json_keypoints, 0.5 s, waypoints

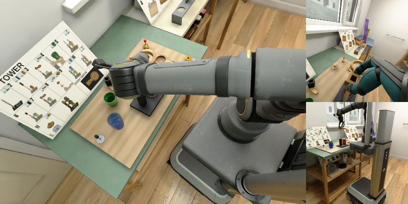R 418 127 1051, 46 4 -89, 12 -99 1, 33, tips 13 18 104, 18 57 106, 4 69 105. Base. Camera 137 320 1486, 33 -29 -90, -77 -64 -8
{"arm": {"points": [362.7, 122.1, 1157.4, 414.7, 153.6, 1050.6, 420.9, 101.1, 1051.2], "thumb": [12.6, 17.8, 104.4], "index": [17.6, 57.4, 105.7], "middle": [3.9, 69.2, 104.6]}, "base": [0.0, 0.0, 0.000]}

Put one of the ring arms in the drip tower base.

{"arm": {"points": [363.9, 124.2, 1106.3, 416.0, 146.8, 998.9, 420.0, 109.2, 999.6], "thumb": [14.6, 30.8, 101.9], "index": [17.3, 46.5, 103.2], "middle": [3.9, 68.9, 104.6]}, "base": [0.0, 0.2, 0.000]}
